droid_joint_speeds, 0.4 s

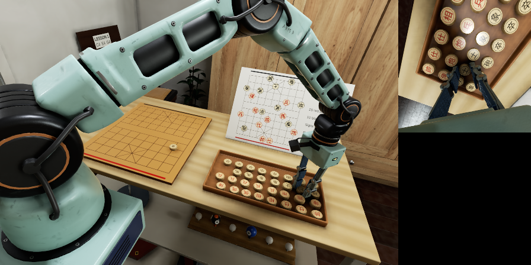R joints 35 61 -19 72 21 50 -10, 453 -442 801, 0 -1 -100, 75 66 -1, 29. Torso joints 364. Base. Camera -115 -260 1306, 80 23 -55, 32 -95 6

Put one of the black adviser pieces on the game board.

[-0.15, -0.23, -0.04, 0.17, -0.04, 0.07, 0.11, 1.00, 0.000, 0.000, 0.000, 0.000]
